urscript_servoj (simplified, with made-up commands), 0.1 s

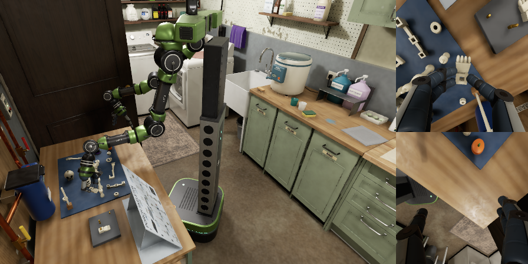R joints -25 41 38 18 -115 28, 559 39 160, 0 0 -100, 100 0 0, 126, tips 0 -75 146, 12 74 147, -12 74 147. L joints 43 10 80 -36 -64 -120, 407 610 122, 0 6 -100, -6 100 6, 17, tips 0 17 144, 12 -17 146, -12 -17 146. Torso joints 779. Base. Camera -373 1269 1069, 23 -80 -55, -96 -28 2
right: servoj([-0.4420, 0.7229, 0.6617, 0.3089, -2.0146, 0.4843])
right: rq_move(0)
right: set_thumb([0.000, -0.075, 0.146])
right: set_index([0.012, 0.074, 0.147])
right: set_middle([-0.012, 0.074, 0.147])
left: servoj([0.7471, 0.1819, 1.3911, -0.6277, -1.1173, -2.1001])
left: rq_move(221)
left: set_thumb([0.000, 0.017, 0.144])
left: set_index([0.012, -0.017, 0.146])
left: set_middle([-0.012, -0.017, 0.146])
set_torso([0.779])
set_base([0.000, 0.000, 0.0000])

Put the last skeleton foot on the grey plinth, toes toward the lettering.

right: servoj([-0.4424, 0.7241, 0.6595, 0.3085, -2.0135, 0.4843])
left: servoj([0.8912, 0.2393, 1.2731, -0.7012, -1.2234, -1.8836])
left: rq_move(250)
left: set_thumb([0.000, 0.002, 0.138])
left: set_index([0.012, -0.003, 0.142])
left: set_middle([-0.012, -0.004, 0.142])
set_base([0.000, 0.000, 0.0002])
